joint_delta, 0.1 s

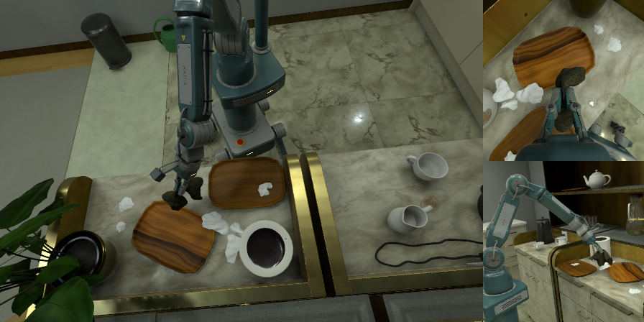R joints 33 22 113 -59 22 -97, 450 -354 146, 26 -55 -79, -90 -43 0, 6. Base. Camera 735 -227 802, -40 10 -91, 40 91 -8

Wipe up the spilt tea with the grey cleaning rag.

R479505438603517363501 B500500500
